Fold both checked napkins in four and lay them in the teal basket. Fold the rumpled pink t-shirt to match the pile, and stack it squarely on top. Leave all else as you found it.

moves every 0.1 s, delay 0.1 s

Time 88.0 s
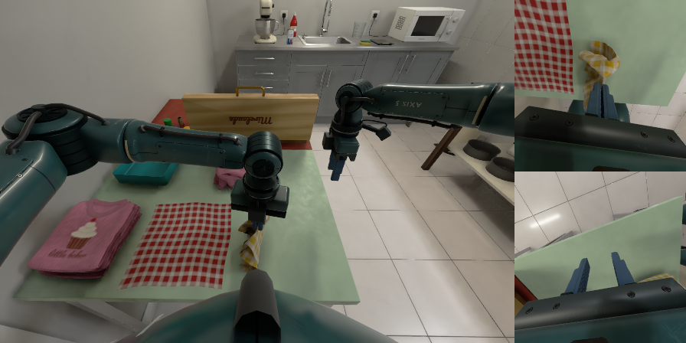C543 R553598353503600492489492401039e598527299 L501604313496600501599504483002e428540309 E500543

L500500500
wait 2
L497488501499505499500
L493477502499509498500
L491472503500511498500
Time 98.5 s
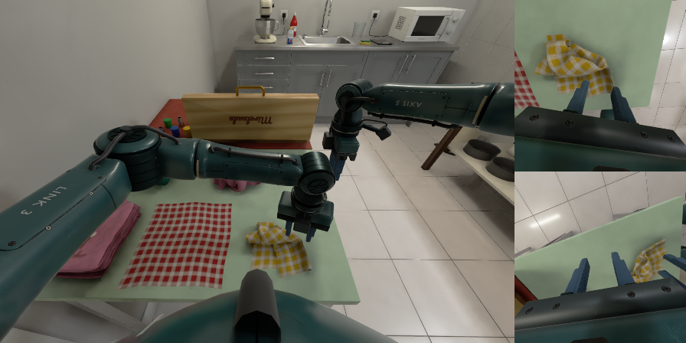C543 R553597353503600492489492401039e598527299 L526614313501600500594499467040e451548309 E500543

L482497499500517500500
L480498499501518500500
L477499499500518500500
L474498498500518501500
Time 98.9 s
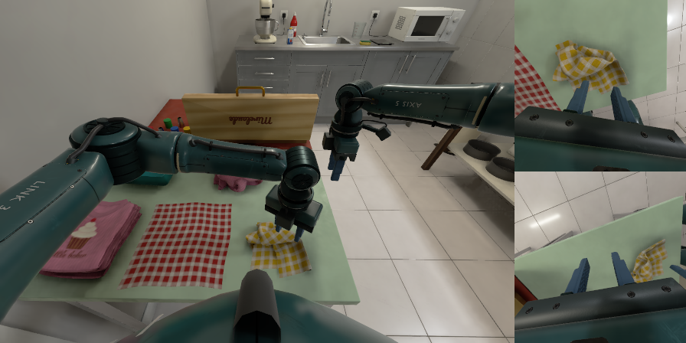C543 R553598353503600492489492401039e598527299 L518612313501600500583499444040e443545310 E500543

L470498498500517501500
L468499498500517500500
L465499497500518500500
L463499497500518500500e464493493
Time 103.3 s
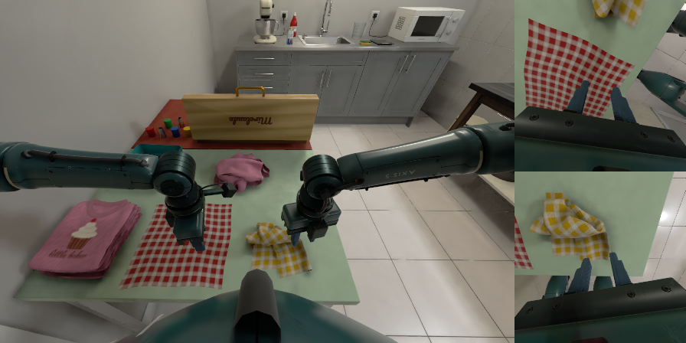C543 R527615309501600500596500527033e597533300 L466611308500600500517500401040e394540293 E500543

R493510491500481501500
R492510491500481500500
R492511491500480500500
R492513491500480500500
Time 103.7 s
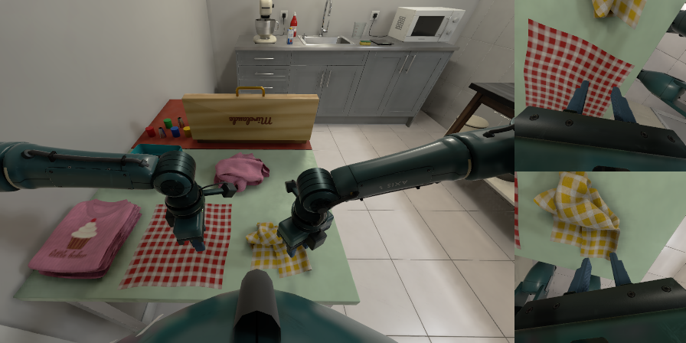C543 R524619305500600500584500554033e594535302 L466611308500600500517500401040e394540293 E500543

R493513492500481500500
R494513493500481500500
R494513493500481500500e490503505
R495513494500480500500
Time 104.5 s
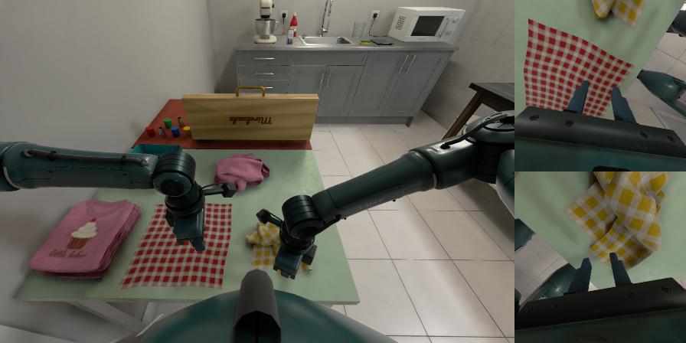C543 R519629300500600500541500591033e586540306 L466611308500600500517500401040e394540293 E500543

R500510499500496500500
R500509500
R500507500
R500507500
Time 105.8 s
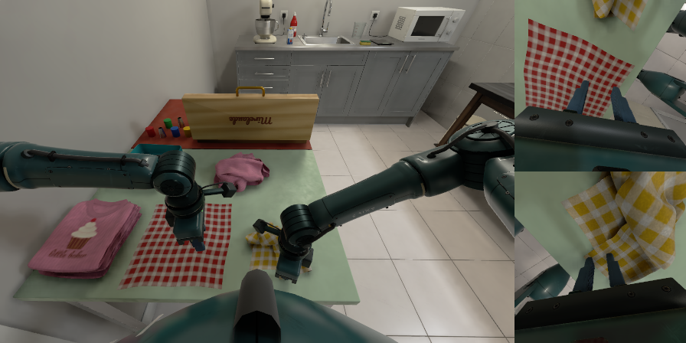C543 R519636300500600500531500595019e585544306 L466611308500600500517500401040e394540293 E500543

R501501502499500500493
R501501502500500500494
R500501501500500500500
R500502500500500500495
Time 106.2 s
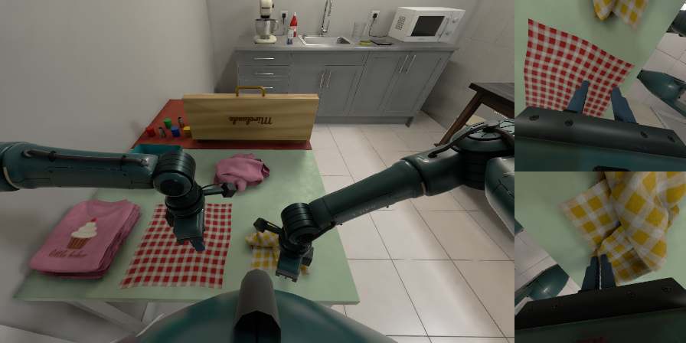C543 R519636301500600500531500595005e585543306 L466611308500600500517500401040e394540293 E500543

hold
R501502500 L500500500
hold
hold
R502494500500507499500
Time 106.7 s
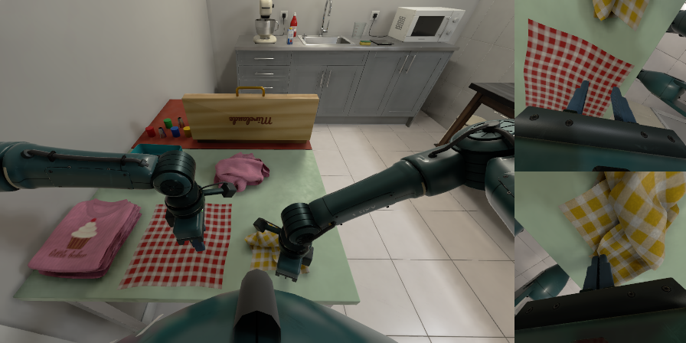C543 R519635301499600500531500595002e585543306 L466611308500600500517500401040e394540293 E500543

R504486500500514499500
R504482500500517500500
R504481499499518500500
R504482500500518500500
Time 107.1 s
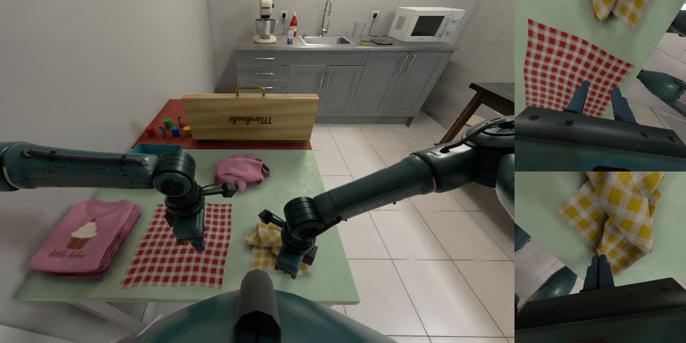C543 R520630301500600500548500587002e588541305 L466611308500600500517500401040e394540293 E500543

R504483500500517500500
R504485500500517500500
R504487500500517500500
R504491500499517500500
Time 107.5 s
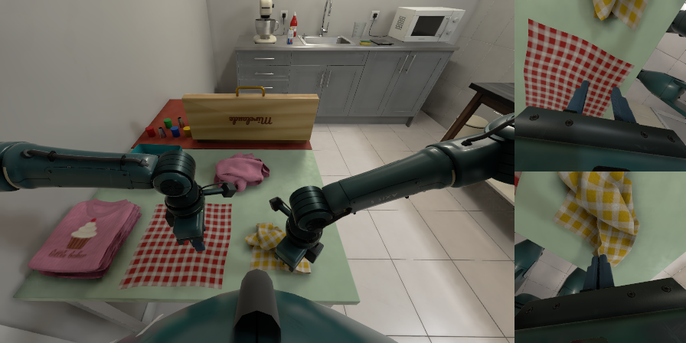C543 R522623301500600500569500572002e591538303 L466611308500600500517500401040e394540293 E500543

R504494500499517500500e506496497
R505496500500518500500e506497497
R505498500500519500500e505499497
R505498500500520500500
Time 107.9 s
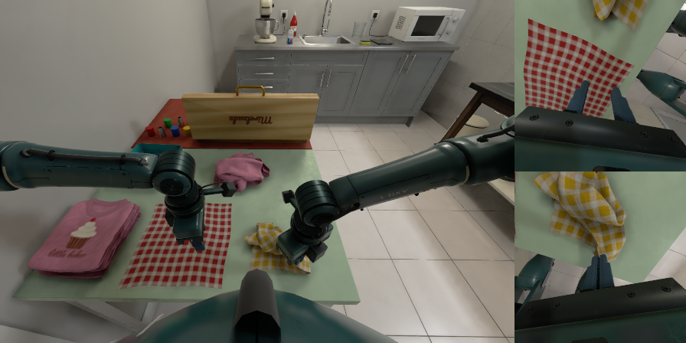C543 R524620301500600500585500552002e594537302 L466610308500600500517500401040e394540293 E500543

R505499500500520500500
R506499500500520500500
R506499500500520500500
R505499500500520500500
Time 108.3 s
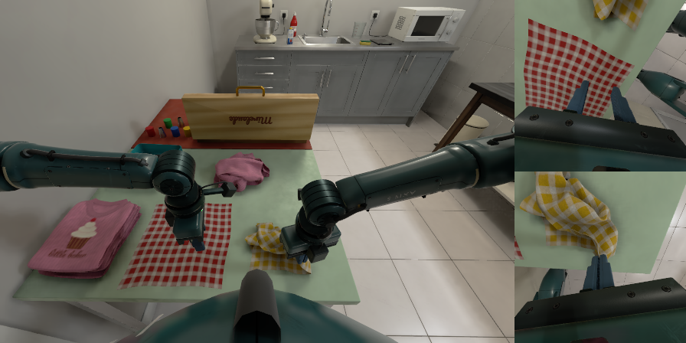C543 R526620301500600500597500525002e597537300 L466611308500600500517500401040e394539293 E500543

R505499501499520500500
R506499501499520500500
R506499501500520500500
R506499500500519500500
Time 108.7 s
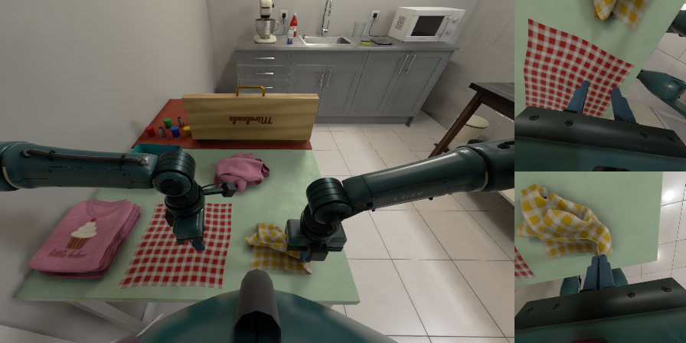C543 R529619301499600500600501496002e600538299 L466611308500600500517500401040e394539293 E500543

R506499501500519500500
R506499501500520500500e505497497
R507499501500520499500e506499496
R507499501500520499500e506500496
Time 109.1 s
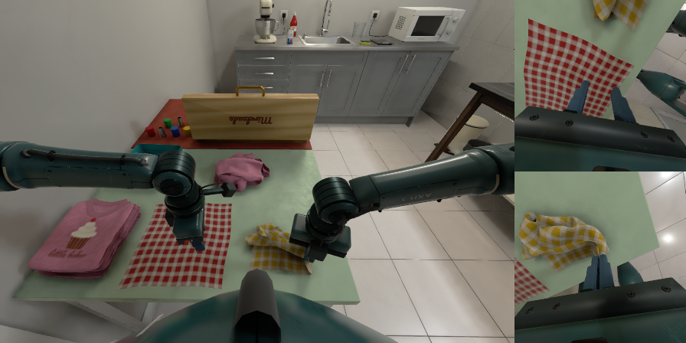C543 R531619301499600500594501467002e602538297 L466611308500600500517500401040e394539293 E500543

R507500501500520500500
R507499502500520500500
R507499501500520500500
R507499501500520500500
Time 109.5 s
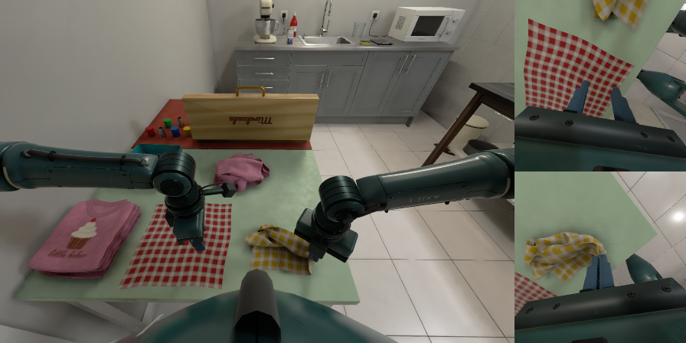C543 R534618302500600500581500441002e605539295 L466611308500600500517500401040e394540293 E500543

R507500501500520500500
R507500501500520500500
R507500502500520500500
R508500502500519500500
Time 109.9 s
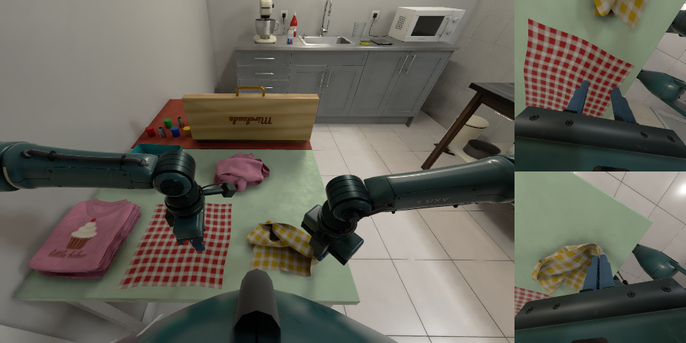C543 R537618302500600500560500420002e608540292 L466611308500600500517500401040e394540293 E500543

R508500502500520500500
R508499502500520500500e507498494
R508499502500520500500
R508500502500520500500
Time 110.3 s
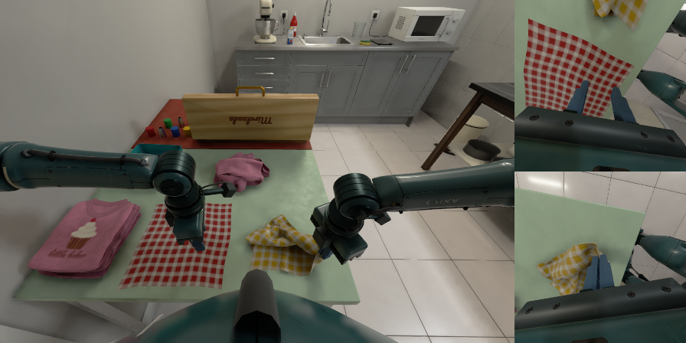C543 R540618303500600500535500406002e611540289 L466611308500600500517500401040e394539293 E500543

R508500501499520500500
R508500502500519500500
R508500502500518500500
R505500501500512500500
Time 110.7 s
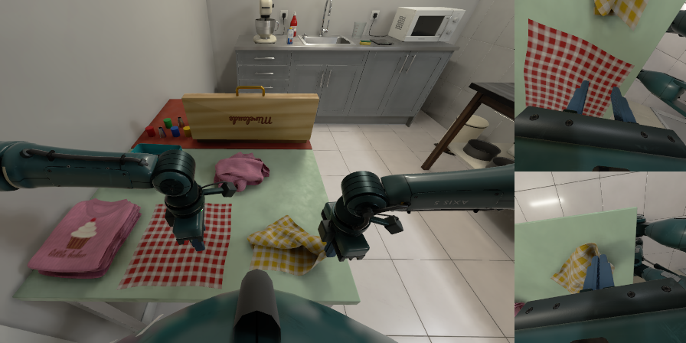C543 R544618304500600500507500400002e614541287 L466610308500600500517500401040e394539293 E500543

hold
hold
hold
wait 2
R500500498
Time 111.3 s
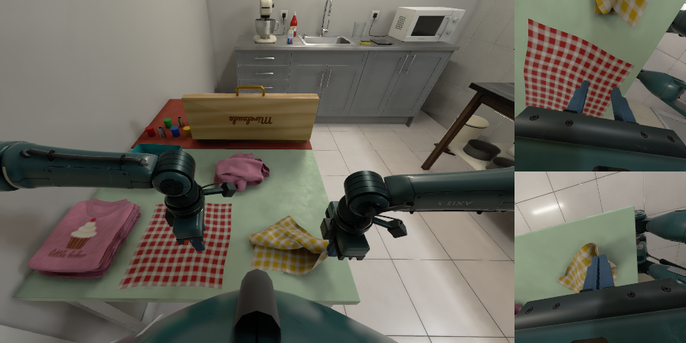C543 R545618304500600500500500400002e615541285 L466610308500600500517500401040e394539293 E500543

R499499498
hold
R500500500
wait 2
R501501500 L512505498500501500500
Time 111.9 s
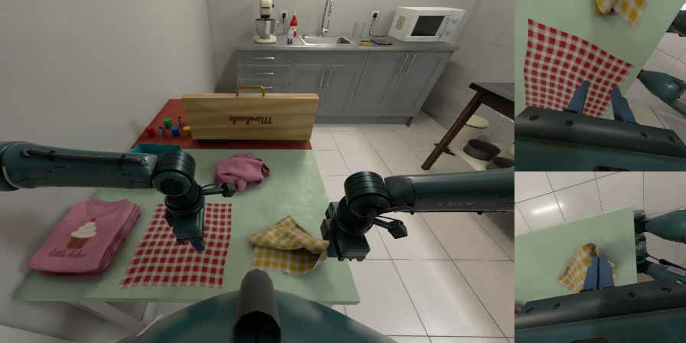C543 R544618304500600500500500400002e615541285 L466610308500600500517500401040e394539293 E500543

R504503499 L528512496500503500500
R506505499 L538517494500505500500e536510523
R506506499 L538517494500505500500e537509521
R506505500 L535516494500504500500
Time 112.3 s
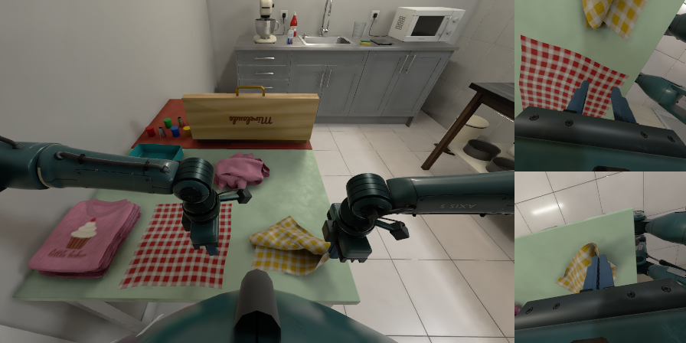C543 R546619303500600500500500400002e616541284 L476615307500600500513500401040e403542299 E500543

R506504500 L532515495500504500497
R505504499 L529515496500505500500
R505505499 L526515496500505500500
R504504499 L522514496500505499500
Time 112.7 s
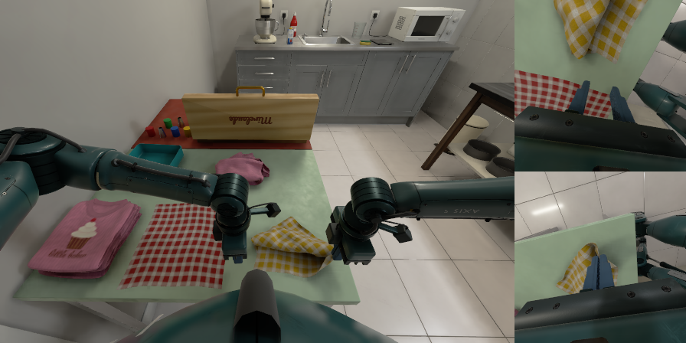C543 R548621303500600500500500400002e617542283 L490622305500600499506499400037e417547305 E500543

L518513497500504499500
L514512498500504500500
L510512498500505500500
L506512499
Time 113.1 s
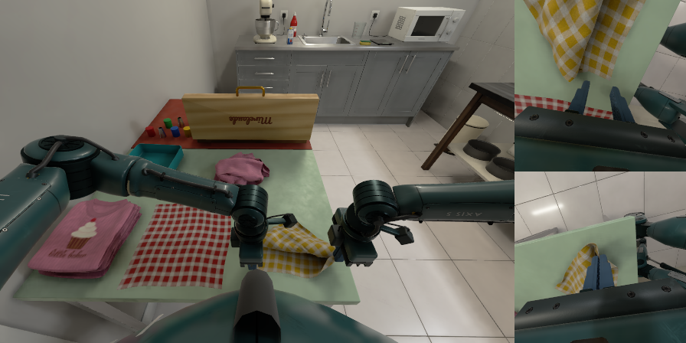C543 R549622303500600500500500400002e618543282 L498627304500600499500499400037e425552307 E500543

L503511500
L502511500
L502510500
L502509500
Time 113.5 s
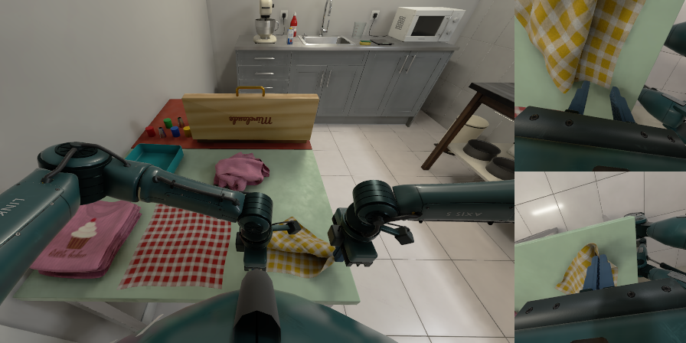C543 R549622303500600500500500400002e618543282 L500632303500600499497499400037e428555307 E500543

L501509500
L500506500
L500502500501500500497
L500502500500500500509
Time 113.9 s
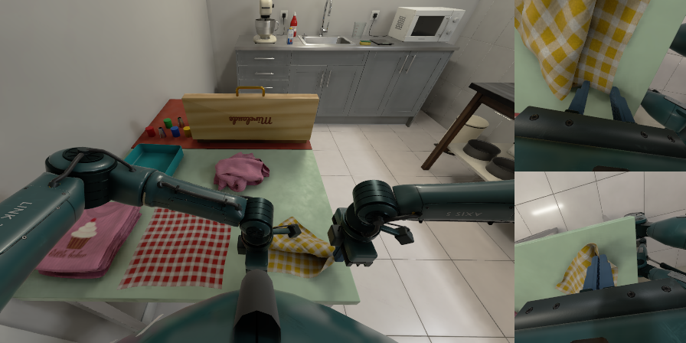C543 R549622303500600500500500400002e618543282 L500635303500600500497500400037e429556307 E500543

hold
hold
hold
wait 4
L499502500500500500493
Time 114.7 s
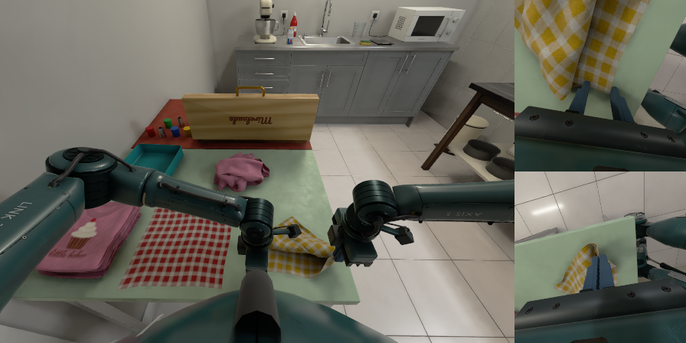C543 R549622303500600500500500400002e618543282 L500635303500600500497500400036e429556307 E500543

L499502501500500500490
L500502501499500501490
L500502502499500501490
hold
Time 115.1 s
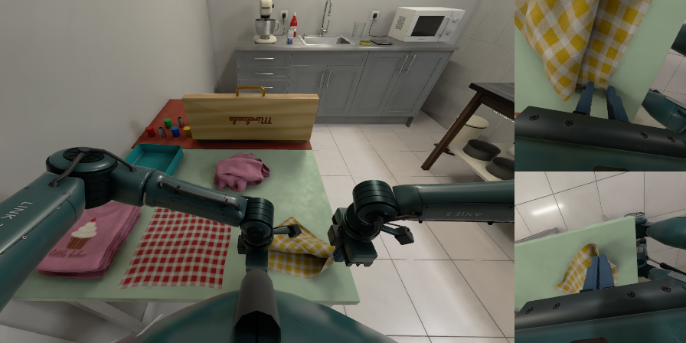C543 R549622303500600500500500400002e618543282 L501635304500600500497500400019e429556307 E500543

L499502501499500500492
L499502501499500500492
L499502501
L499502501500500500495
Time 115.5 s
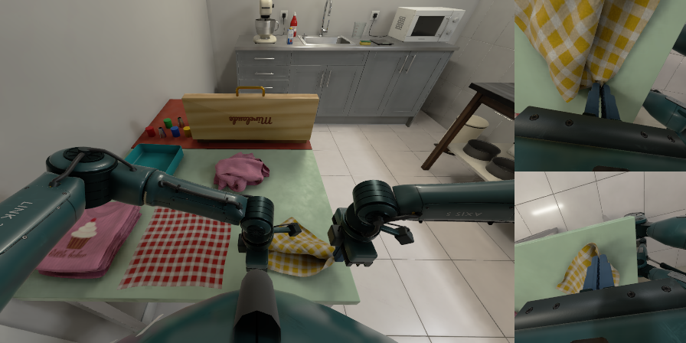C543 R549622303500600500500500400002e618543282 L500635305500600500496500400006e429556307 E500543

hold
hold
hold
hold
R499497502 L499491500
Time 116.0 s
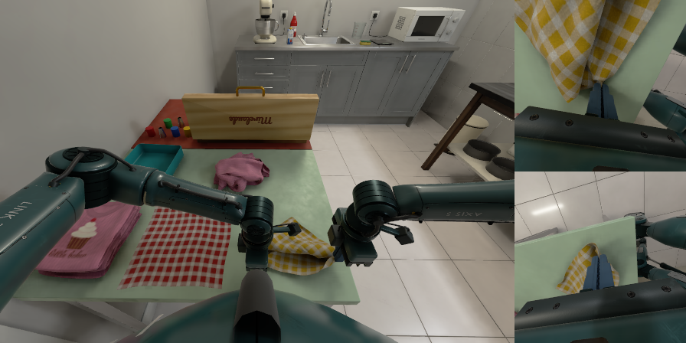C543 R549622303500600500500500400002e618543282 L500635305500600500496500400002e429556307 E500543

R499494503 L498480501e497485503
R499492503 L499472502
R499490503 L499472502
R499489503 L499472502
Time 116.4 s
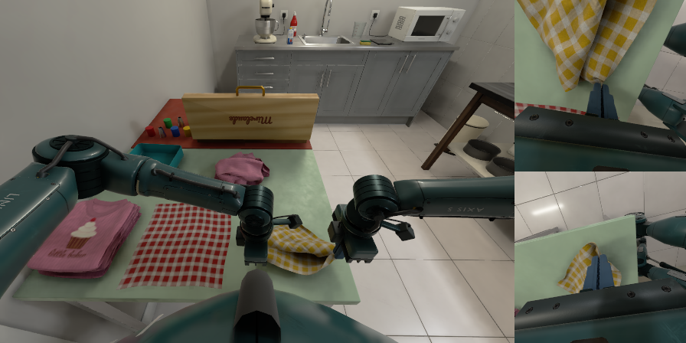C543 R549619304500600500500500400002e618542282 L500627305500600500496500400002e428551308 E500543

R500488503e499492501 L498472503
R500486503500500501500e502492498 L498471503
R500484504500500503500e504492496 L498471503
R500483504500500503500 L499471503500499500500
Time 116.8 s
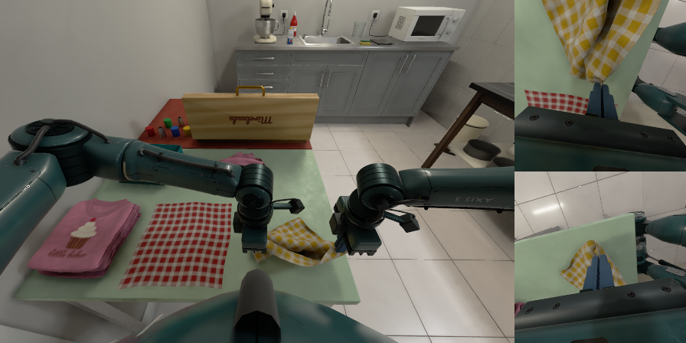C543 R549614305499600500500500400002e618539282 L499614306500600500496500400002e426545308 E500543

R500481505500500504500 L499471503
R501479504500500504500 L499471504
R501477504500500503500 L499470504
R501475504500500503500 L498469504500499500500
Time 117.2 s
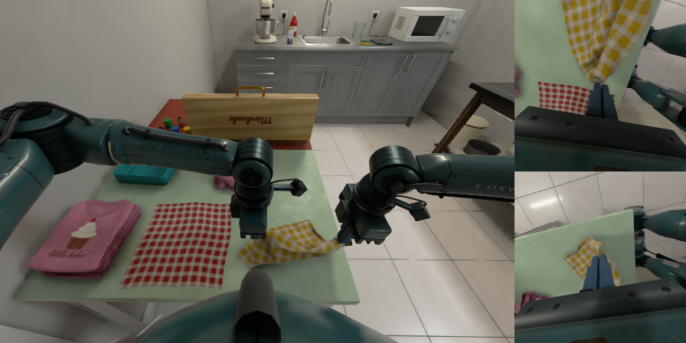C543 R549605307493600500500500400002e621536278 L499602308500600500497500400002e424539308 E500543

R501473505500500503500 L498470504
R501471505500501504500 L498470504
R501469505500500504500 L498469505e500482498
R501468505500500503500 L498469505500499500500e499480497
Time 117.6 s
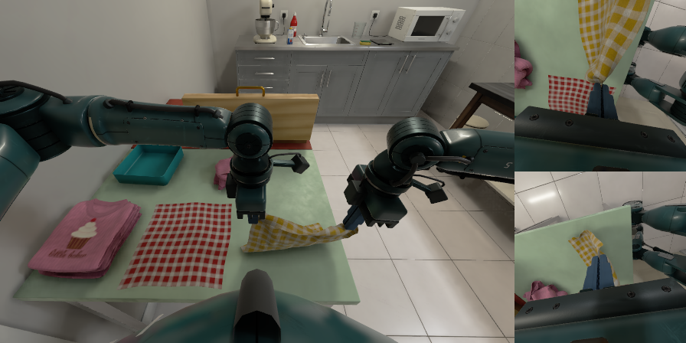C543 R549593309488599500499500400002e623533275 L498589309500600500498500400002e422532307 E500543

R502466505500500503500e502488494 L498469506
R502463505500500503500 L498468506
R502462505500500504500 L498468506
R502461505499500504500 L498468506500499500500
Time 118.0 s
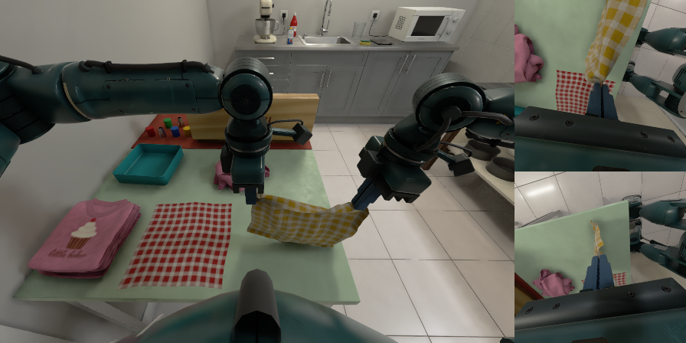C543 R550578311483599500500500400002e624528272 L497576312500600500499500400002e422524306 E500543

R502462506500500503500 L498470505
R501476503500500502500 L499481503
R500492501
L500500501
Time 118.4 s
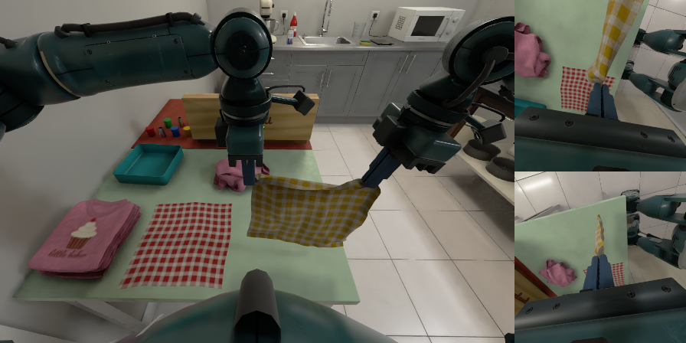C543 R550566313479598500500500400002e624525271 L497565313500600500500500400002e422519305 E500543

hold
hold
hold
hold
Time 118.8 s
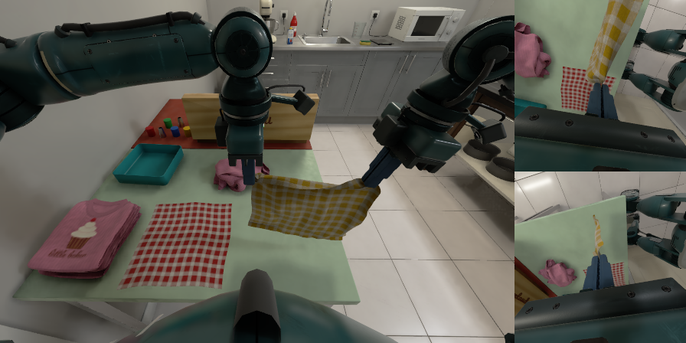C543 R550566313479598500500500400002e624525271 L497565314500600500500500400002e422519305 E500543

hold
hold
hold
hold
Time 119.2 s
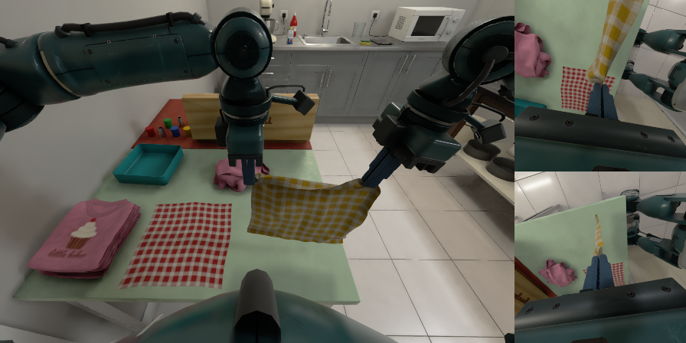C543 R550566313479598500500500400002e624525271 L497566314500600500500500400002e422519305 E500543

hold
hold
hold
hold
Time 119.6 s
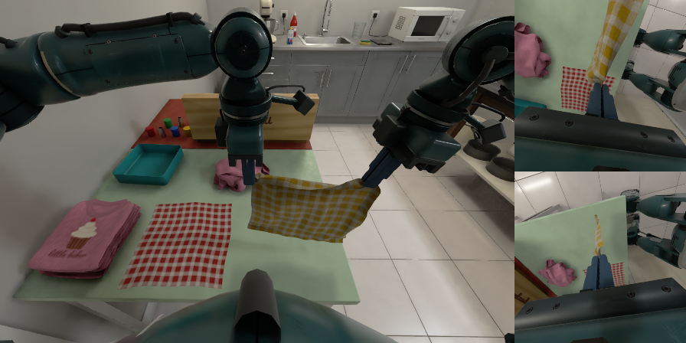C543 R550566313479598500500500400002e624525271 L497566314500600500500500400002e422519305 E500543

hold
hold
hold
hold
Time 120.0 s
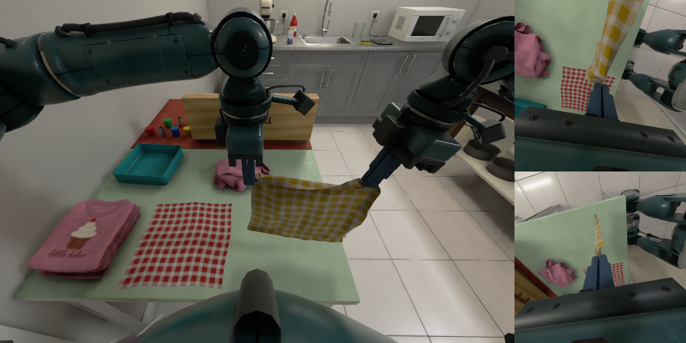C543 R550566313479598500500500400002e624525271 L497566314500600500500500400002e422519305 E500543

R500500503 L500500503
R499500520 L499501520
R499502539e486495521 L498502539
R498504546 L497503545
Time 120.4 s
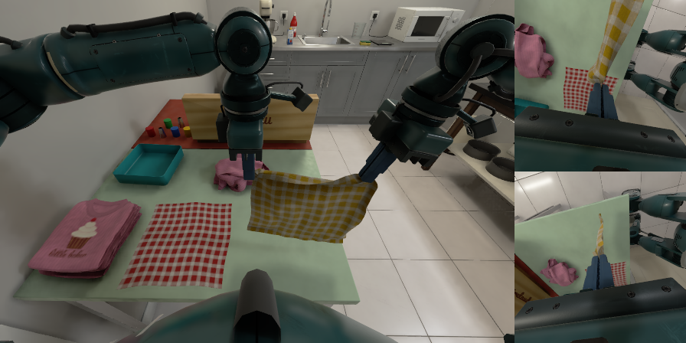C543 R550566319479598500500500400002e623525273 L496566319500600500500500400002e422520306 E500543

R498505542 L497504542
R499505535 L498506535
R499506530 L498507530
R499507524 L499508524
